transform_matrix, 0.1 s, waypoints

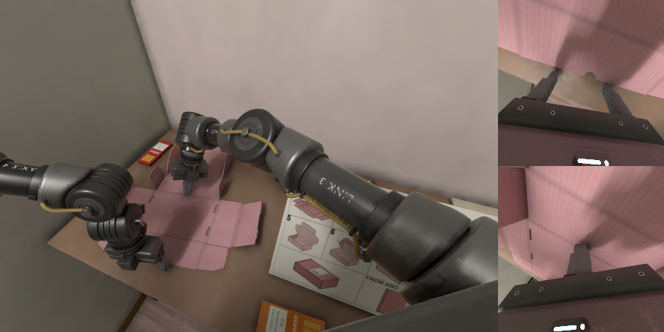R 602 101 16, -16 32 -93, 22 -91 -35, 0. L 377 205 15, -4 5 -100, -31 -95 -4, 85. Base. Camera 126 -18 593, 68 -15 -72, -22 -98 0
right matrix: 0.962 0.221 -0.159 0.602 0.262 -0.910 0.321 0.101 -0.073 -0.351 -0.934 0.016; gripper: 0.000
left matrix: 0.950 -0.308 -0.040 0.377 -0.306 -0.951 0.053 0.205 -0.055 -0.038 -0.998 0.015; gripper: 0.085
base: 0.000 0.000 0.000

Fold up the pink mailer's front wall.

right matrix: 0.962 0.218 -0.162 0.601 0.261 -0.911 0.318 0.102 -0.078 -0.349 -0.934 0.009
left matrix: 0.960 -0.278 -0.039 0.385 -0.277 -0.961 0.024 0.201 -0.044 -0.013 -0.999 0.017
base: 0.000 0.000 0.001
